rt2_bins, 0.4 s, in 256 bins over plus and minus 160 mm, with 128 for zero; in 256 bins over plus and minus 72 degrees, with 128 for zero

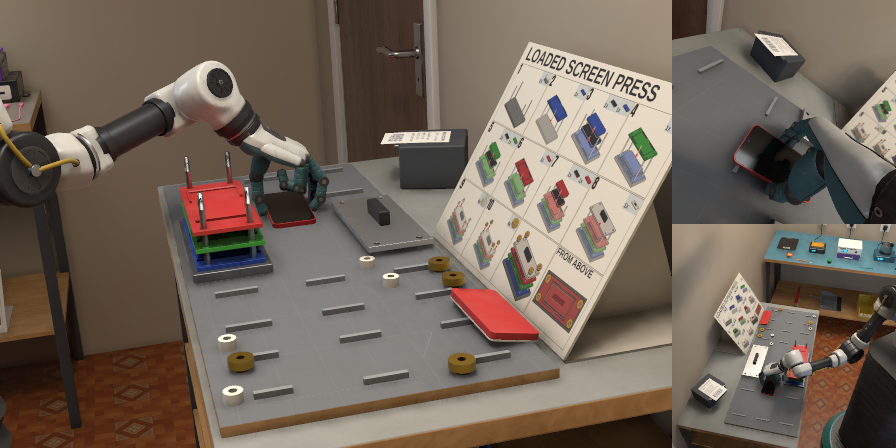R 549 -319 887, 4 4 -100, 74 -68 1, 62, tips 15 9 125, 24 85 125, 6 86 125, -10 40 61, -21 40 56. Base. Camera -539 -1249 1327, 75 58 -32, 59 -80 -7

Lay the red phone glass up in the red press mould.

0 128 128 162 128 128 128 132 128 128 128 128 128 128 128 128 128 128 129 125 127 129 126 128 128 128
